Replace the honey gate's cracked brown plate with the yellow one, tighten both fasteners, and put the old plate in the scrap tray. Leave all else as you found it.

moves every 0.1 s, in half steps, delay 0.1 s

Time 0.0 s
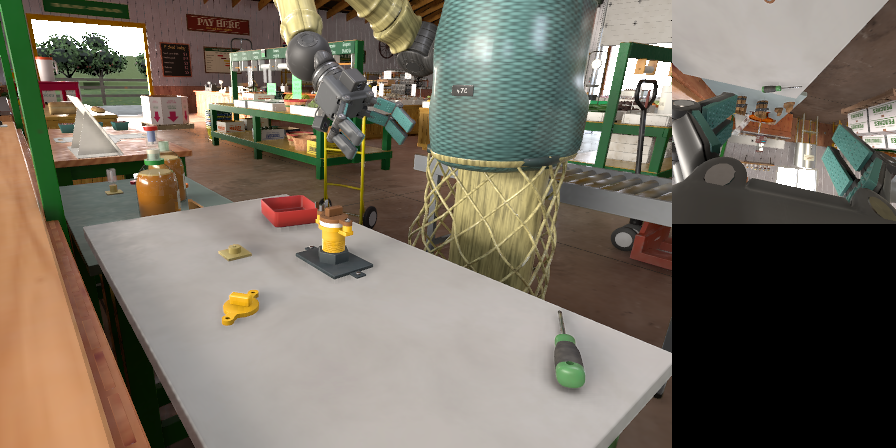C518 R518523433557559443576489565112e467408553

hold
R503500501
R505500502500498500500
R510500501498494501500
R515498503497490499500e493510499
R521498505497488499500e489514501
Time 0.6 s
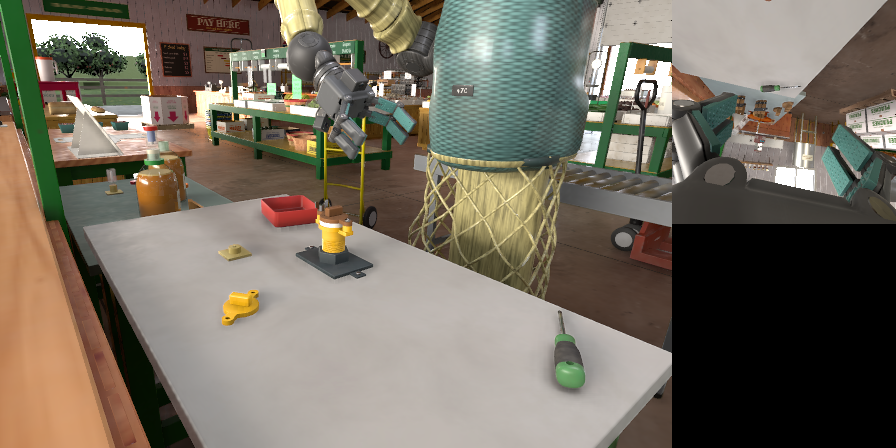C518 R519523434558559444574489566112e467408552

R524498507496484500500e491514500
R533496510494480501500e490516499
R536498512494476501500e487520498
R538498516494474501500e487524498
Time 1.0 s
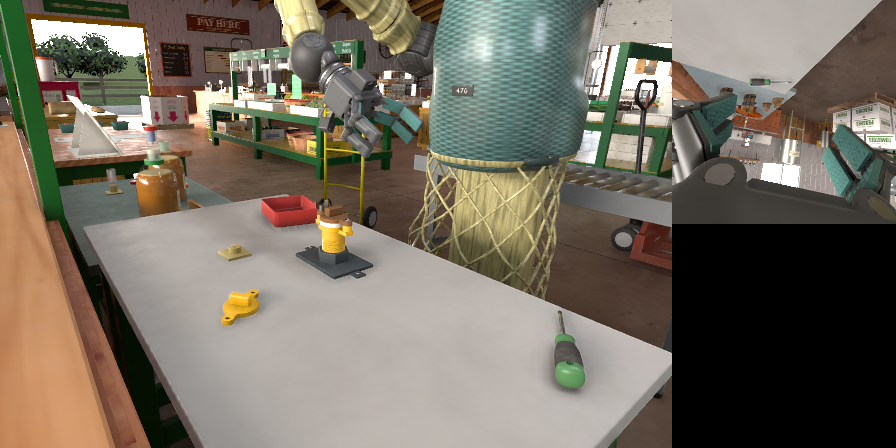C518 R525523435564557449566492575112e465411552

R537500518492472502500e486526499
R537500523492468502500e485528497
R537500526492466502500e483532498
R534502529491464505500e481534499
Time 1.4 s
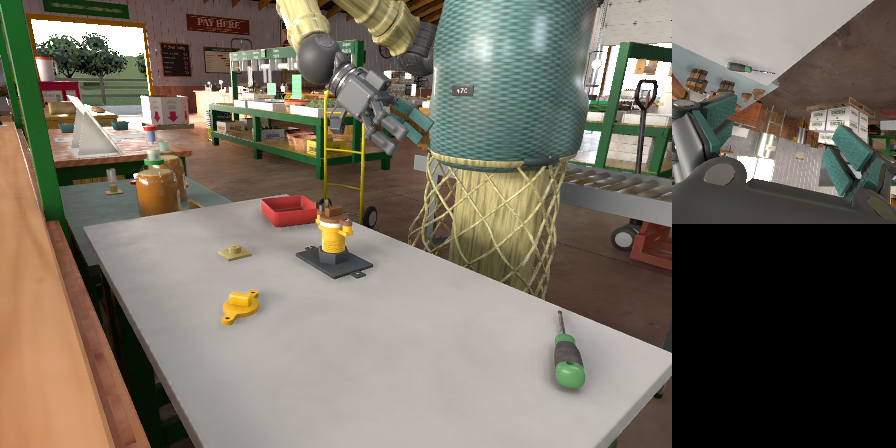C518 R533523439573556461549497587112e462416552

R529506532492462507500e481536499
R524508532490462507500e483538498
R518514533491462509500e481540499
R512514534491462512500e480540502
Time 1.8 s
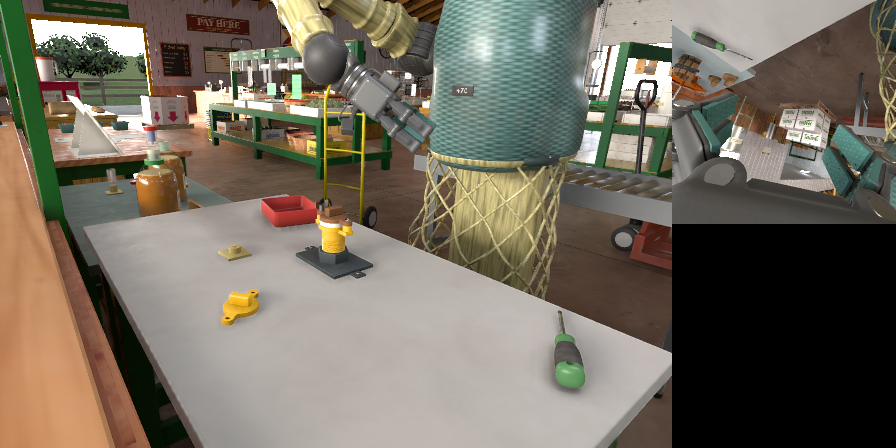C518 R540524446579558479523505597112e458424552

R505518534492462514500e482540501
R497522531491464516500e484542500
R487522526491466521500e483542502
R476524522492466523500e483544502
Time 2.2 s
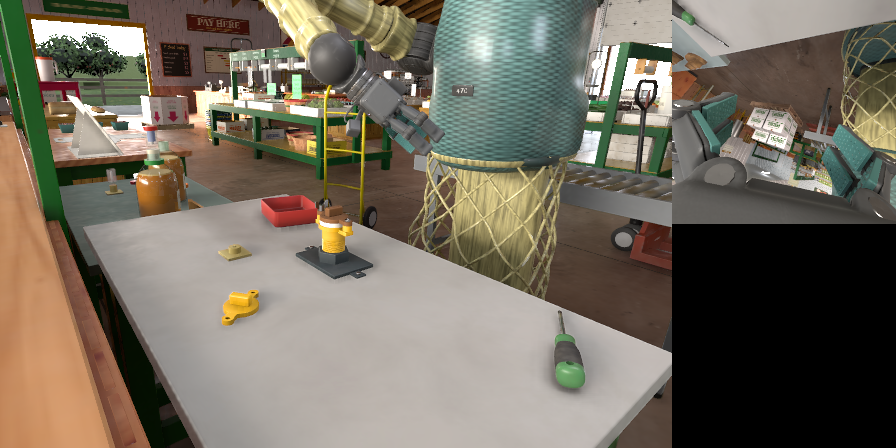C518 R541528453576565496494513599112e454432552

R468526517492468523500e485542501
R463528511491472525500e486540503
R456528508490474528500e485540506
R452526503490478528500e486540508
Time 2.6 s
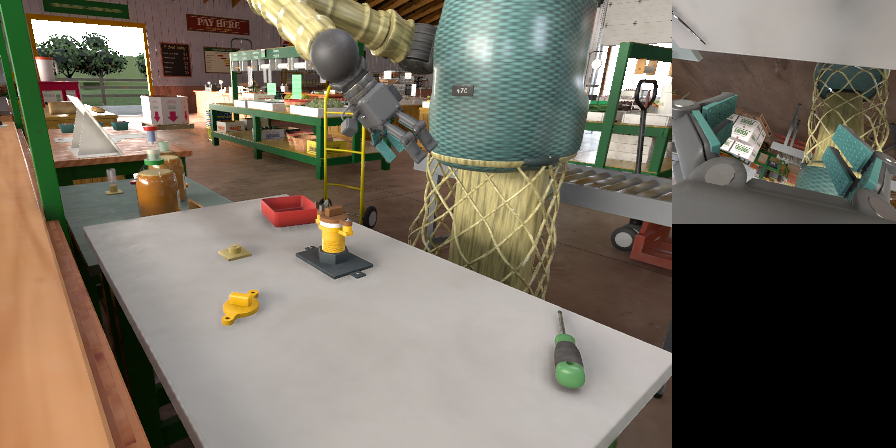C518 R534534457563577508468516593112e451442553

R446524497490482528500e488538507
R444522494491484530500e489536506
R441516489491486530500e492534502
R440514487491488530500e491534505
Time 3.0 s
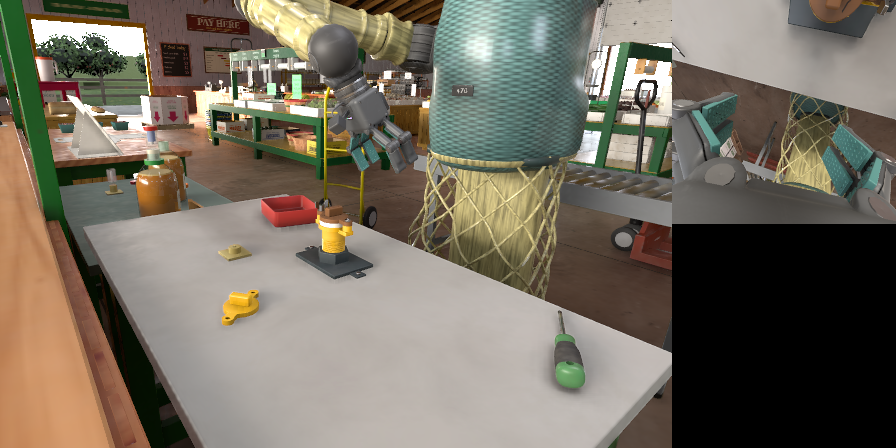C518 R522539457544589510451514586112e447451555

R440512487492492527500e492528507
R442508486492494527500e494524506
R447506486494496526500e494524506
R451502486493498524500e494526506
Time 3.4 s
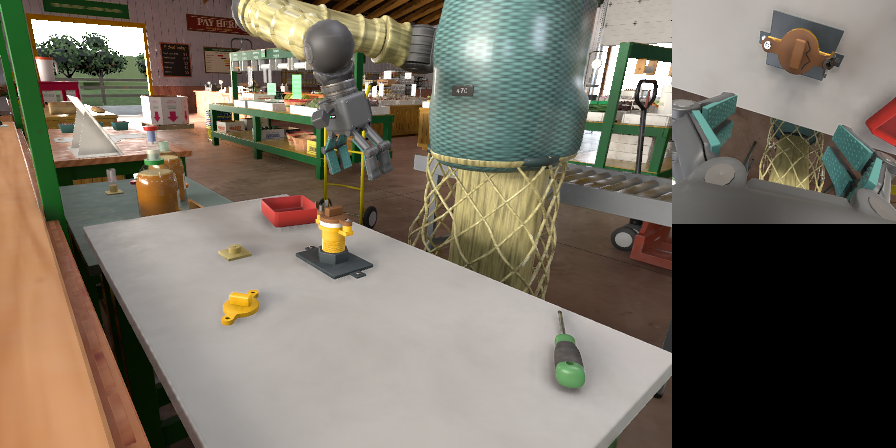C518 R509542454524597507443508582112e446457556

R455502488494498522500e493524508
R458500489494498519500e495518507
R463498491495500516500e497512504
R470498491496500514500e497512504
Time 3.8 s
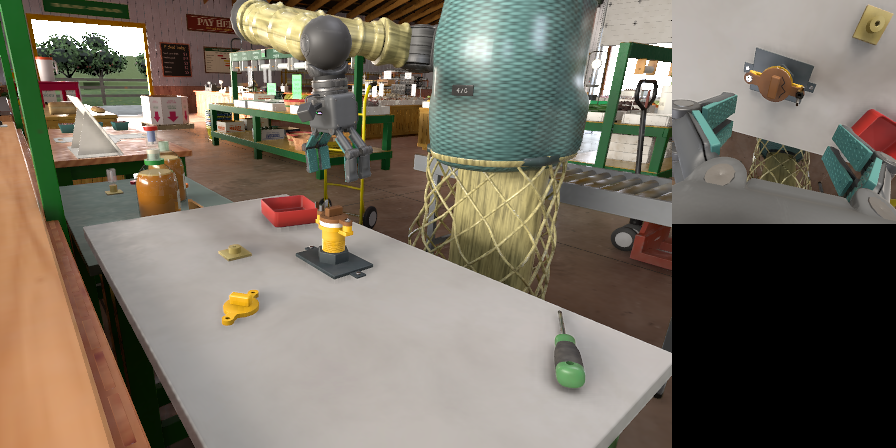C518 R499542451508600503441503581112e444463558

R477498495497500511500e497508504
R485498497e497508504
R492498498497500504500
R497500499499500503500
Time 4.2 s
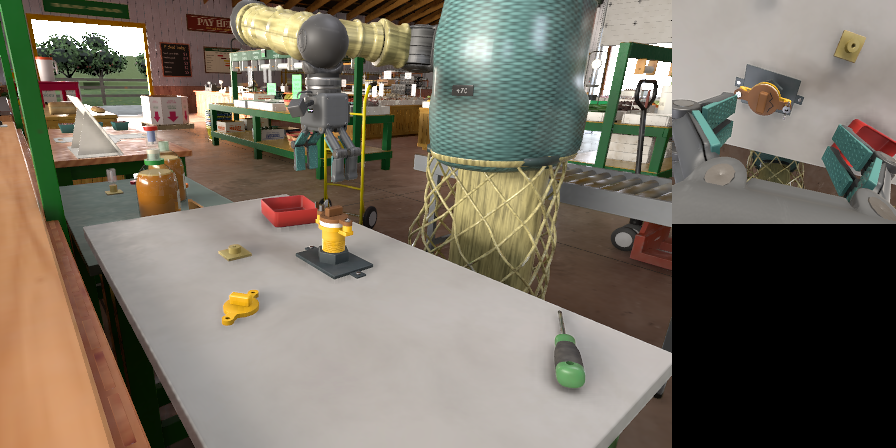C518 R493541450501600500441500581112e444465559

hold
R502500499
hold
R502502499500500500460
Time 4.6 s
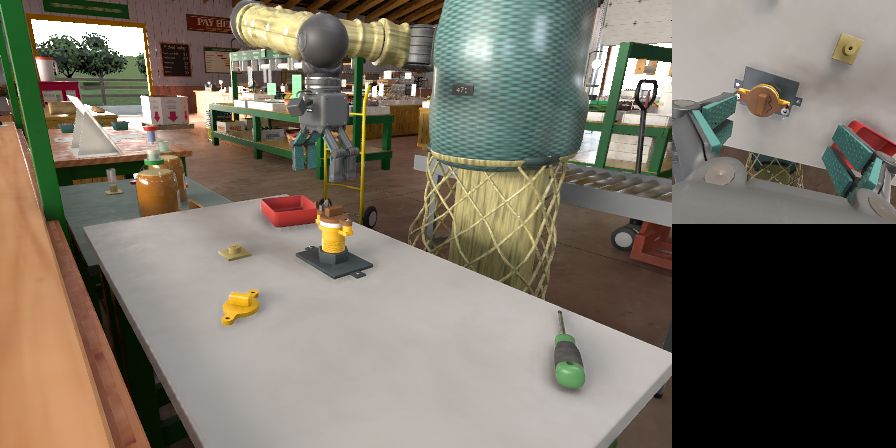C518 R493541450500600500441500581112e444465558

R501508502500498500460
R499518503500498500460
R498522501500498500460
R500522500500496500460e498518501
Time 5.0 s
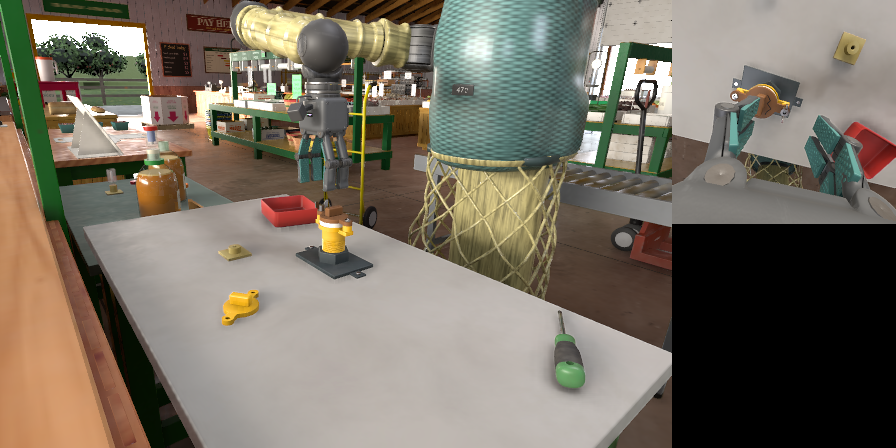C518 R493544450500600500440500580062e444465558

R500520500500496500461
R500522500
R500522500
R502520499
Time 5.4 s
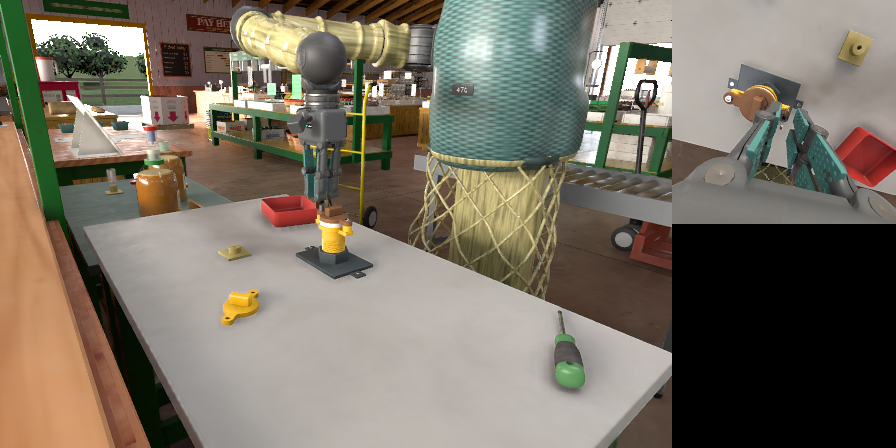C518 R492549450500600500438500579019e444468558

R502512499
R501504502
hold
hold
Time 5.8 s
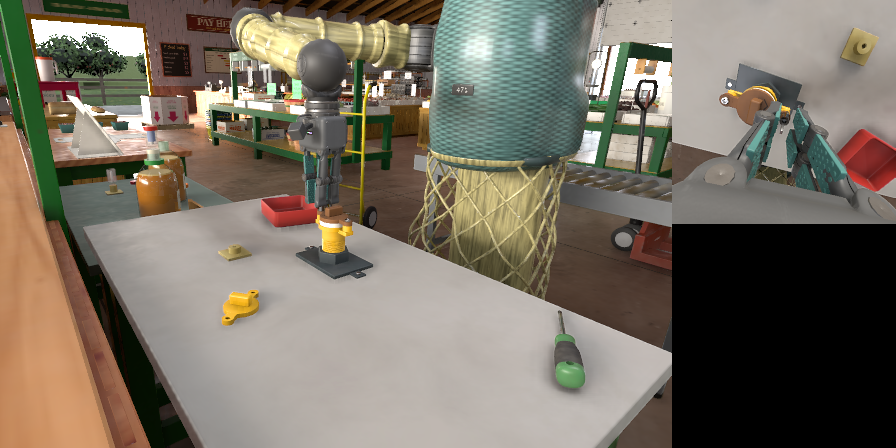C518 R492551450500600500438500579019e444469558

hold
R502504499
R502508499
R500510500
R500510500
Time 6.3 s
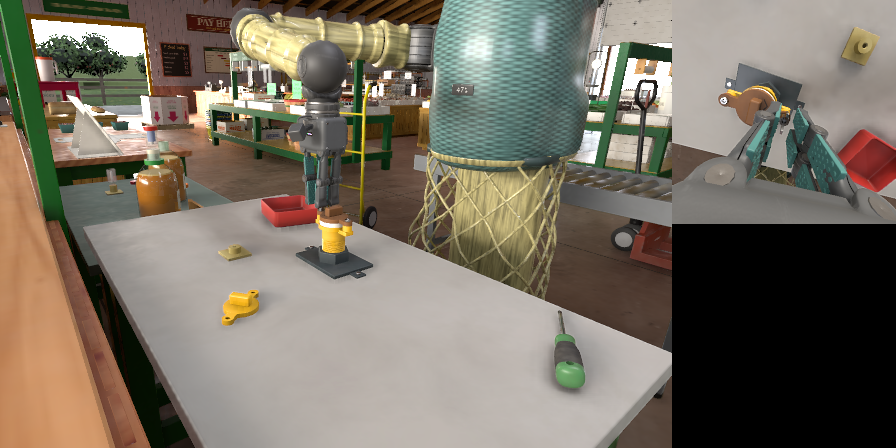C518 R493552450500600500438500579019e444470558

R500512500
R502510499e501512497
R502510499
R500510500
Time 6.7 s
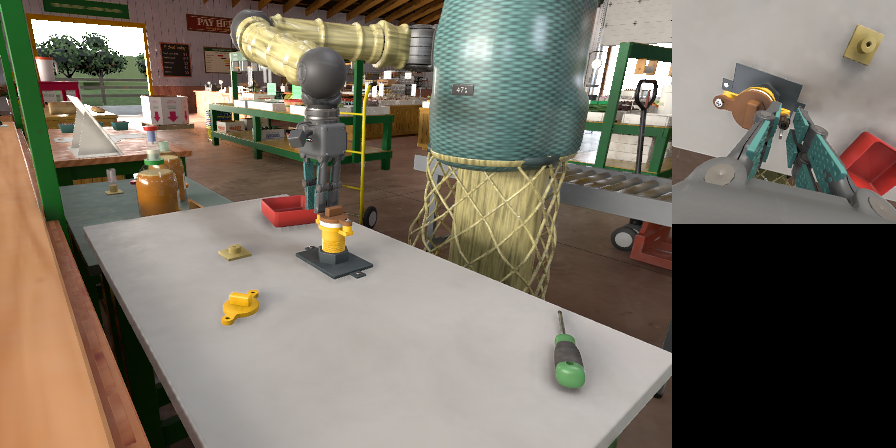C518 R492555450500600500438500579019e444471557

R500500500
hold
hold
hold
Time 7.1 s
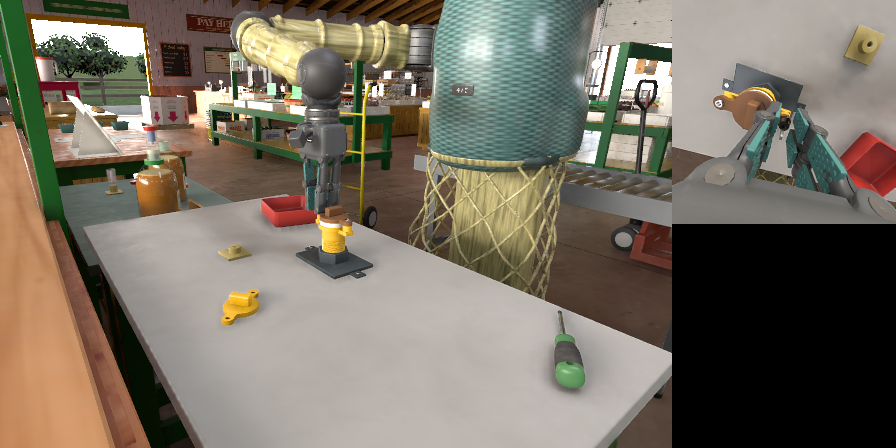C518 R492555450500600500438500579019e444471558

hold
hold
R499490498500458500495e499494503
R497480499500416500500e499492503
R497482499500400500500e499494503
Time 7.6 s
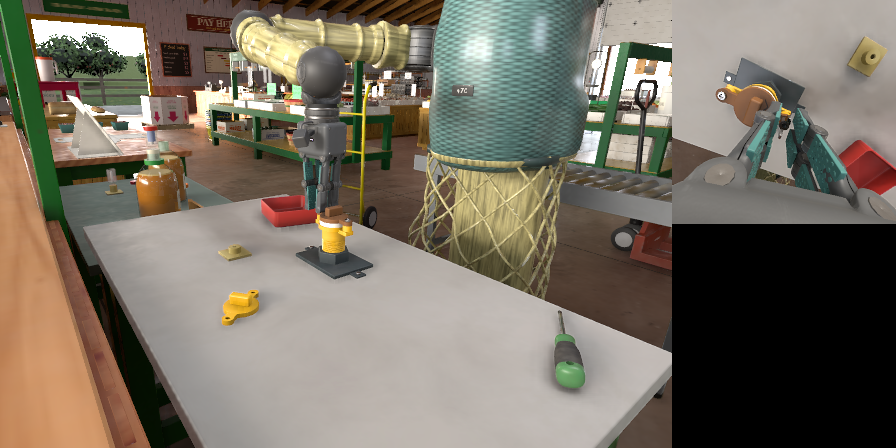C518 R492553450500600500423500564014e444471558

R500492500500400500500e500498500
R500498500500400500500e500500500
R500498500498400501500e500500500
R500498500498398501500e500500500
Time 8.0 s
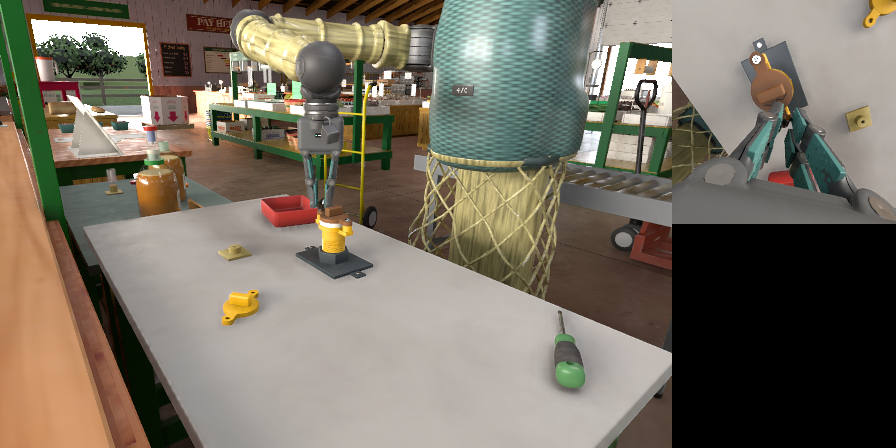C518 R492552450501600500400501495015e444470558

R500498500501398502500e500498500
R500498500501398502500e500500500
R500498500500398500500
R498498501500400500500e500500500
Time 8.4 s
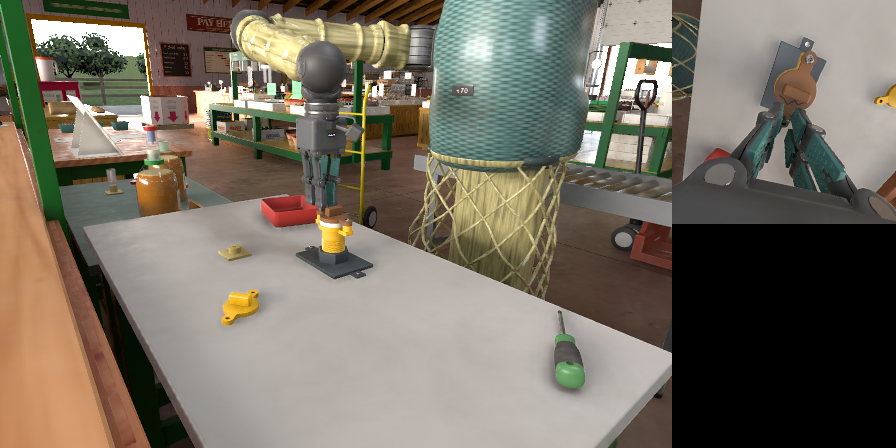C518 R492552450500600500431500428014e444470558

R498498501498400501500e500504500
R500498500498400501500e500504500
R500498500500398500500e500500500
R500498500500398500500e500500500
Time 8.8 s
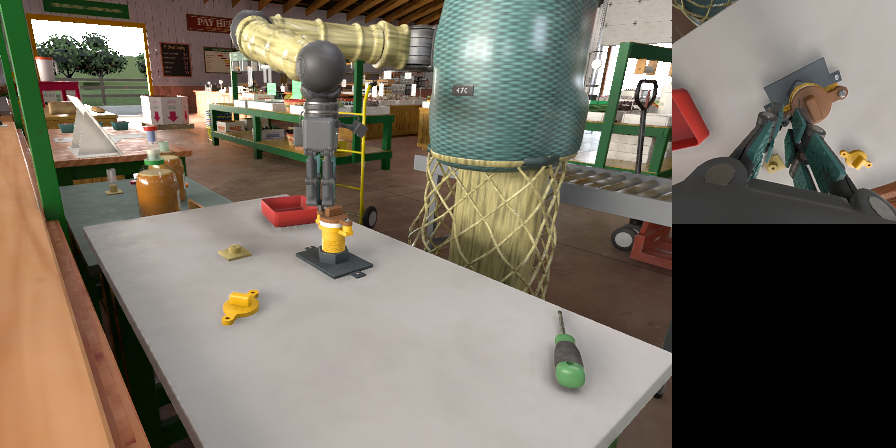C518 R492552450500600500499500400014e444470558

R500498500500398500500e500500500
R500498500498400501500e500502500
R500498500498400501500e500502500
R501498502500398500500
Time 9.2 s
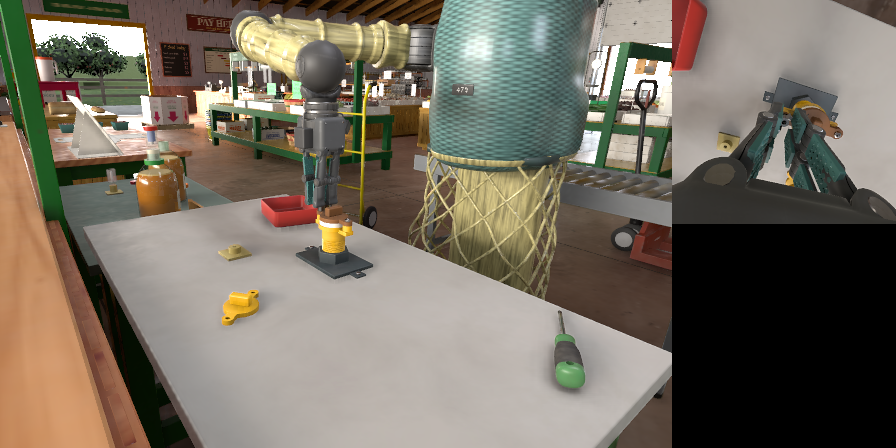C518 R492552450500600500568500426014e444471558

R501500502501398502500e500498500
R500500500499400503500e500502500
R500500500500406500500e500502500
R500498500500440500500
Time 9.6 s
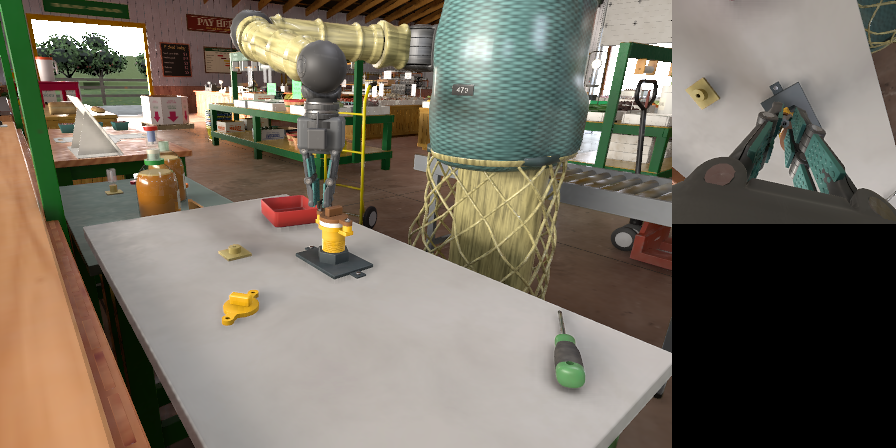C518 R492552450500600500600500493014e444471558

R500498500500480500500
hold
hold
R500486500500526500500e500500500
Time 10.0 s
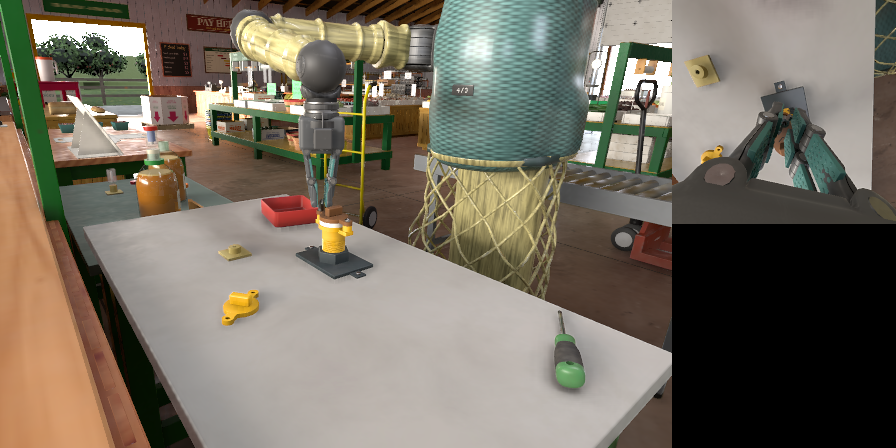C518 R492552450500600500599500510014e444470558

R502476499500556500500e499492503
R503482501500580500500e499490503
R503494501500592500500e500496500
R500500500502598499500
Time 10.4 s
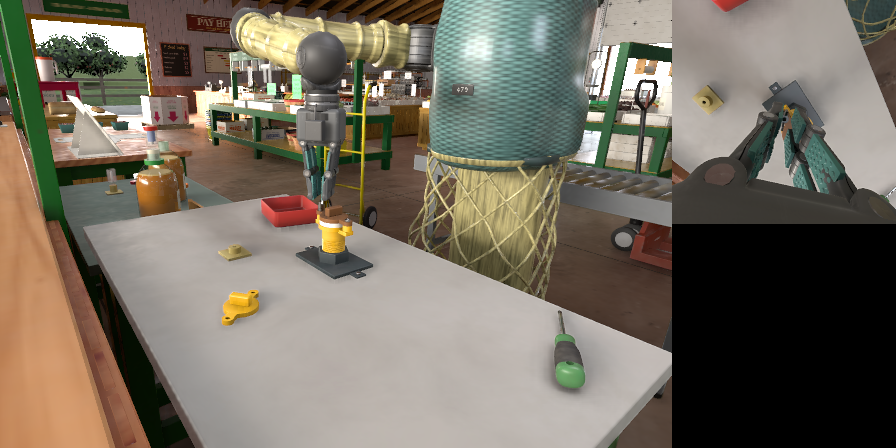C518 R492548450500600500594500465014e444469558

R499502498502600499500e500496500
R502500499500602500500e500502500
R503500501500602500500
R500498500500600500500e499496503
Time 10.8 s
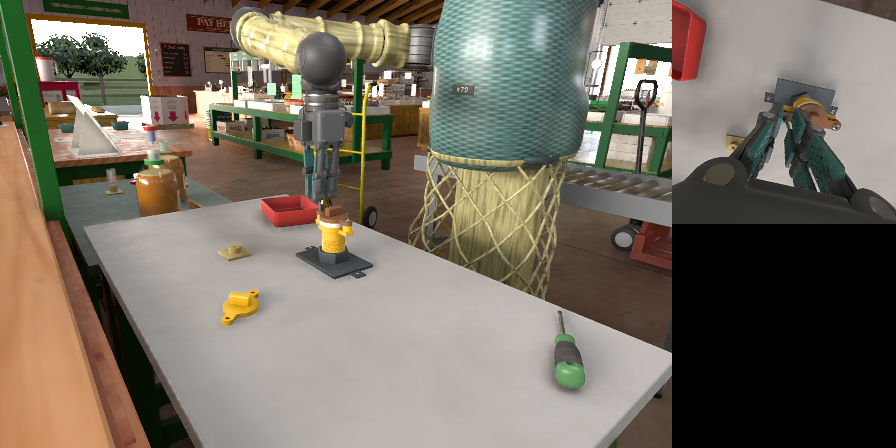C518 R492549450500600500545500411014e444469558

R500498500500600500500e500502500
R500500500500600500500
R502498499500600500500e500496500
R502500499500600500500
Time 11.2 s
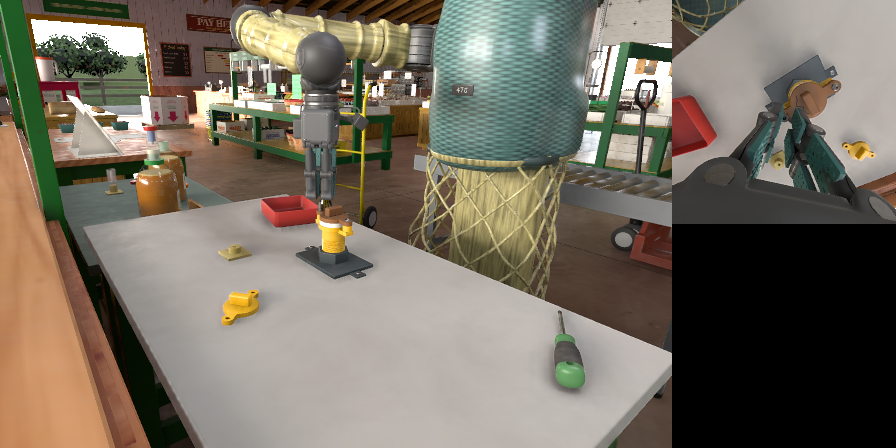C518 R492548450500600500472500404014e444467558

R500500500500600500500e500500500
R500500500500600500500
R501500502502600499500e500500500
R502498499502602499500e500498500
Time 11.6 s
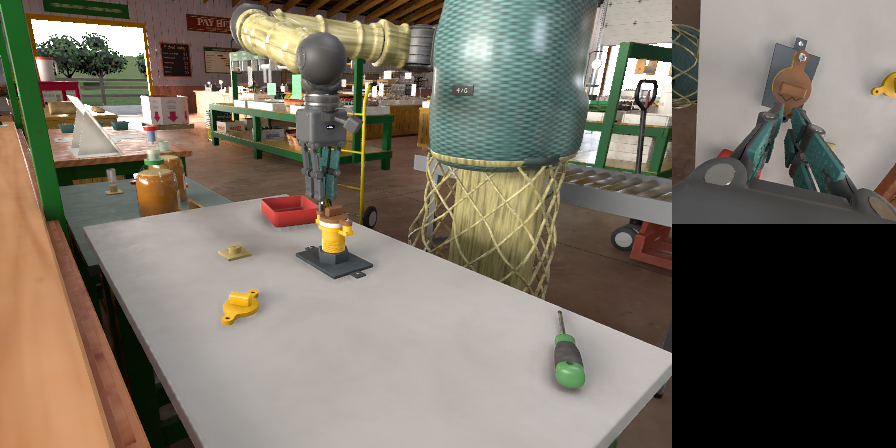C518 R492548450500600500414500449014e444467558

R502500499500600500500e500500500
R500500500500600500500
R500500500500600500500e500498500
R500498500500600500500
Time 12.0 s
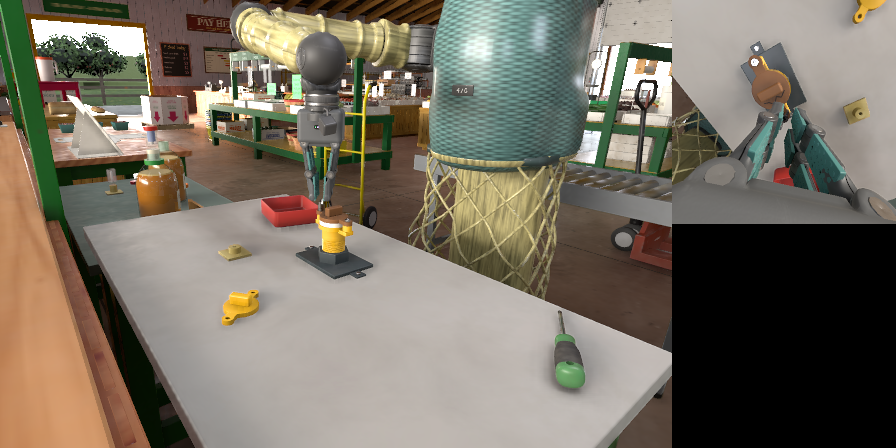C518 R492548450500600500402500521014e444466558

R500500500500602500500e500500500
R502498499500600500500
R502500499500600500500e500500500
R500498500500600500500
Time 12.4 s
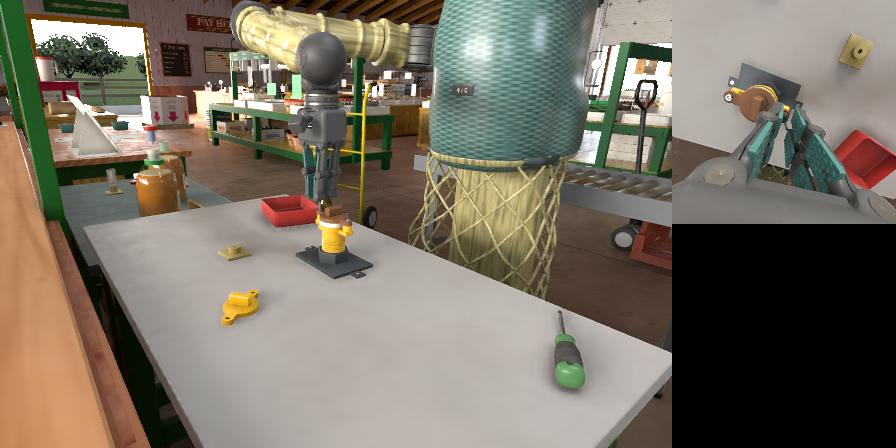C518 R492548450500600500443500582014e444465558

R500502500500600500500e500498500
R500500500500600500500e500500500
R501510502500576500500
R500520500500542500500
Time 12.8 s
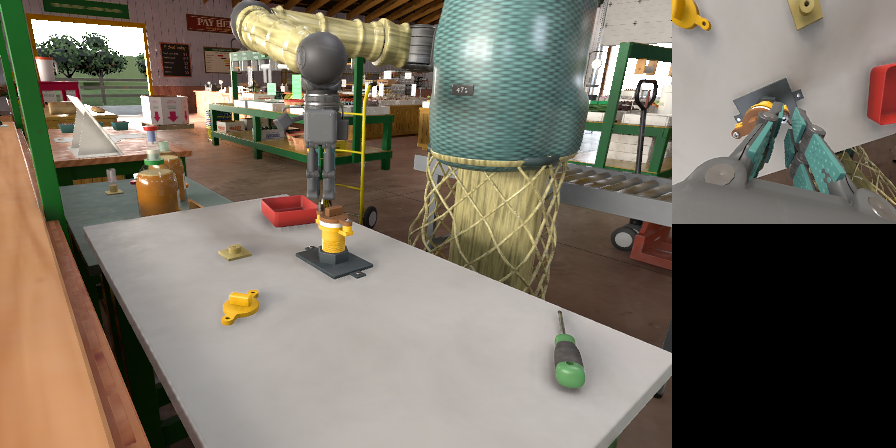C518 R492549450500600500512500599014e444465557

R502518499500518500500
R502508499
hold
hold
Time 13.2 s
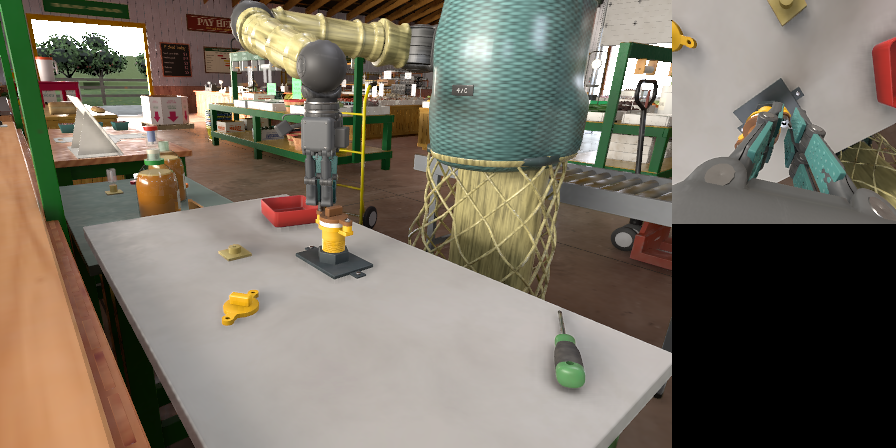C518 R492552450500600500525500597014e444465557

R500500500500456500500e497508506
R500500500499414498500
R500500500500398500500e497508504
R500498500500396500500
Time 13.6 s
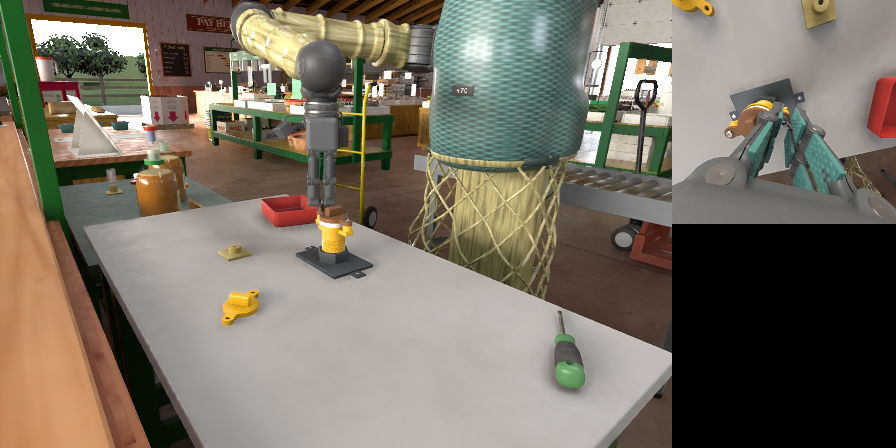C518 R492552450500600500484500599014e444466557

R500500500500396500500e500504500
R500500500498396501500e499504503
R500500500498396501500e500504500
R500498500500396500500e501502497
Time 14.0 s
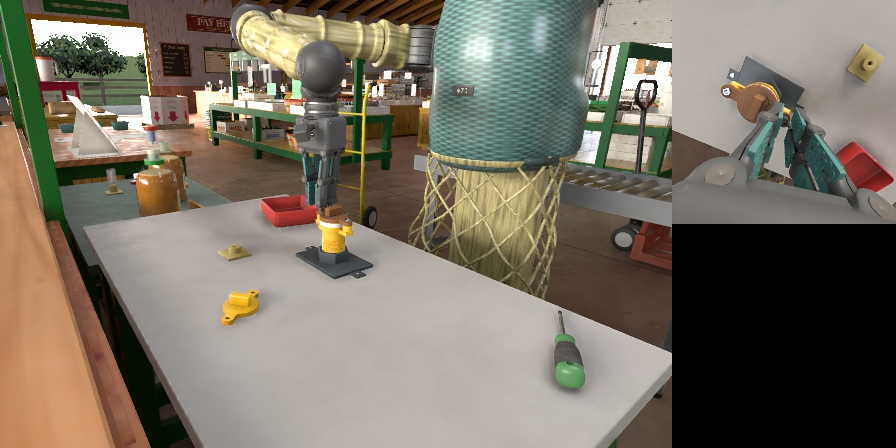C518 R492552450500600500419501559014e444467558

R502498499501396502500e501504497
R502498499500396500500e500502500
R502500499500396500500e500502500
R500500500498396501500e500504500
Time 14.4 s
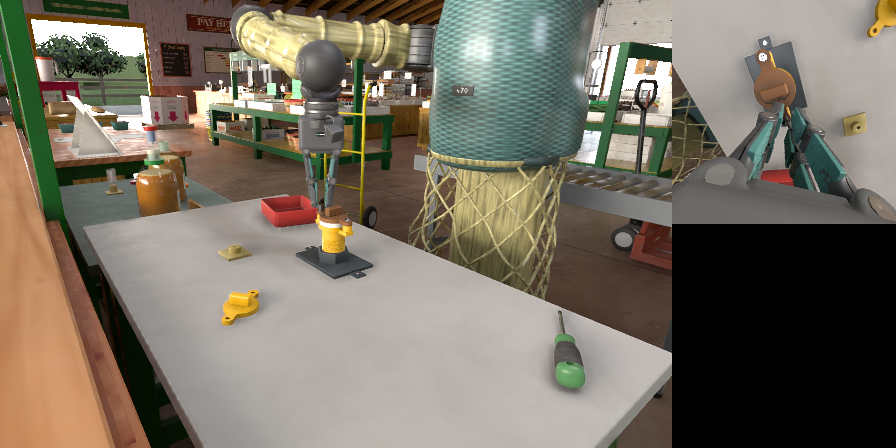C518 R492551450501600500401501486014e444468557

R500500500498394501500e500504500
R501498502500396500500e500500500
R501498502500396500500e501502497
R502500499500396500500e500502500
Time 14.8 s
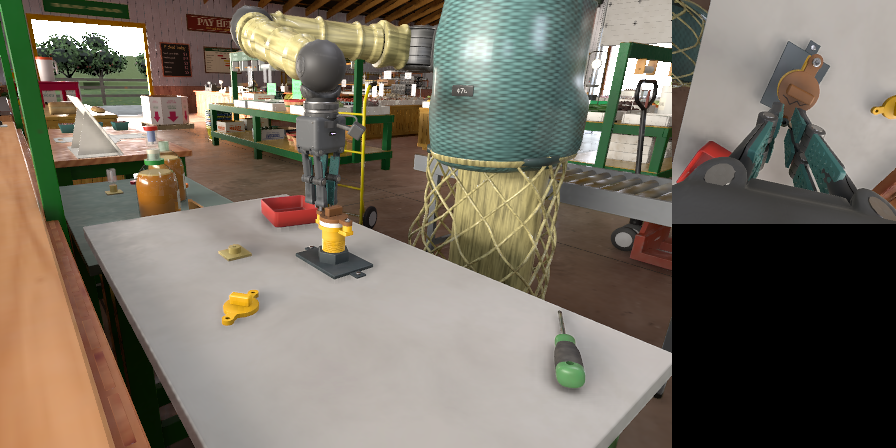C518 R492551450500600500440500420014e444468558

R500500500498396501500e500504500
R500500500498396501500e500504500
R500498500500396500500e501502497
R500500500500396500500e501504497
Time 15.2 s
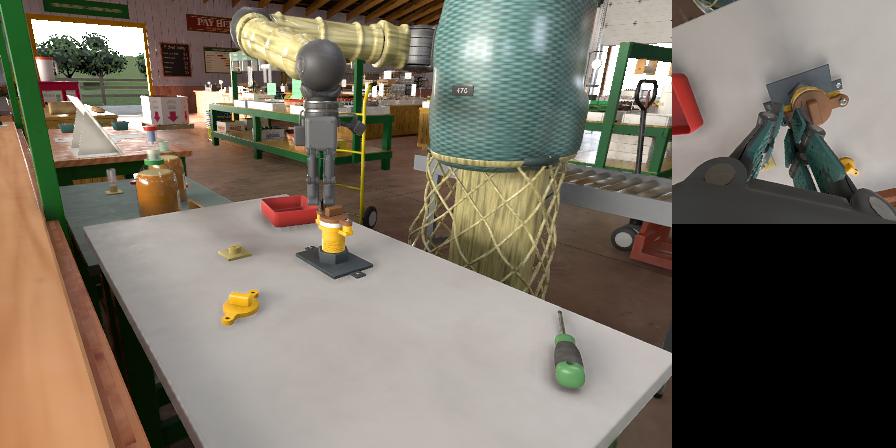C518 R492551450500600500514500401014e444469558

R500500500500396500500e500500500
R500502500498396501500e500504500
R502500499498396501500e500504500
R500500500500396500500e500502500
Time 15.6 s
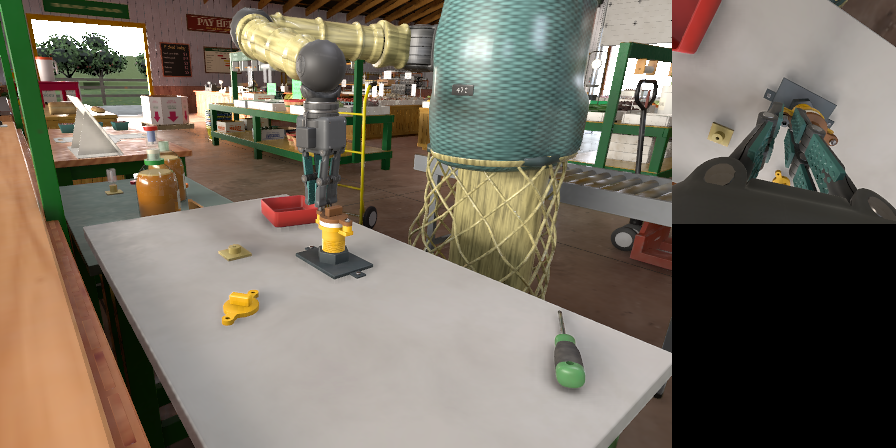C518 R492551450500600500579500439014e444469558

R500498500500400500500e500500500
R500488500500452500500
R502478499500520500500e499492503
R503480501500570500500e499492503
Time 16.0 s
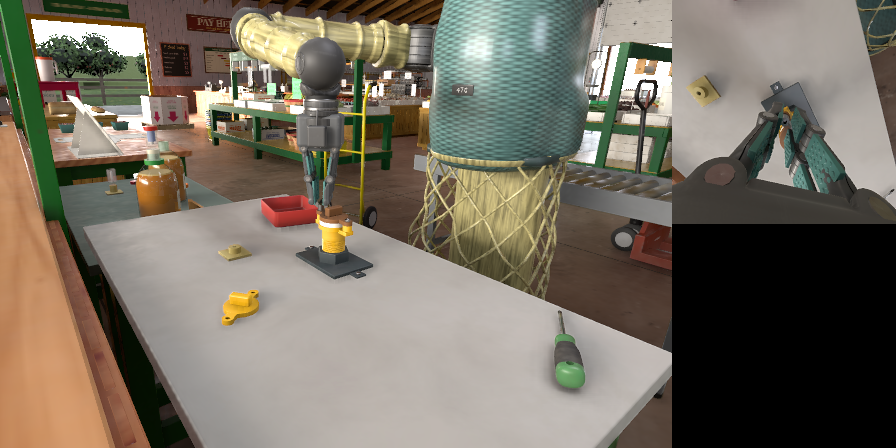C518 R492550450500600500599500483014e444469558

R501492502500594500500e499492503
R500498500500602500500e500494500
R500500500502602499500e500496500
R502500499502602499500e503494496
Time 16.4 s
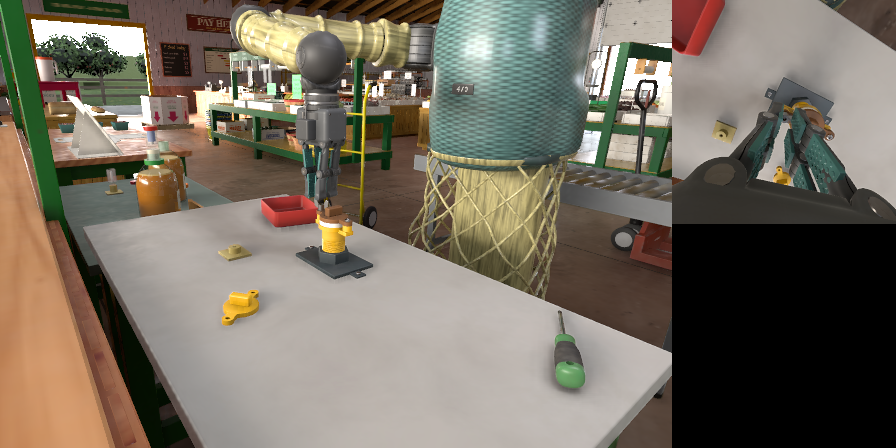C518 R492548450500600500565500424014e444467558

R502500499500604500500e500500500
R500498500500604500500
R500498500500604500500e500496500
R502502499500604500500
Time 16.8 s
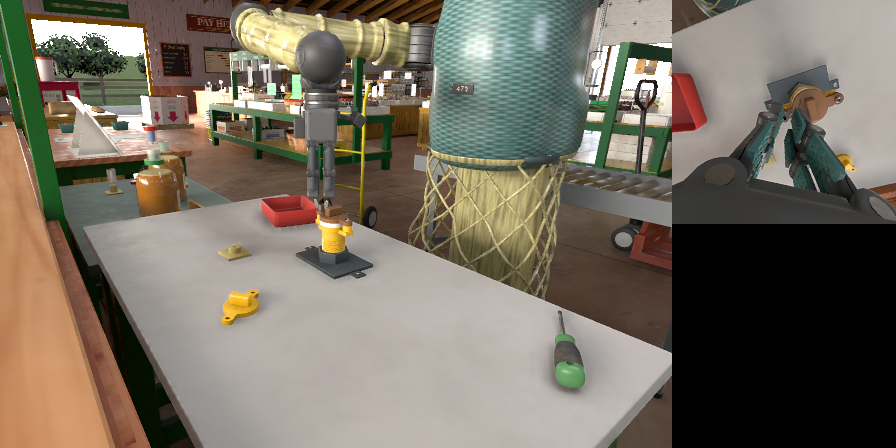C518 R492548450500600500494500400014e444466558

R502500499500602500500e503496496
R500498500502604499500e500500500
R500500500502604499500
R499498498500604500500e500496500
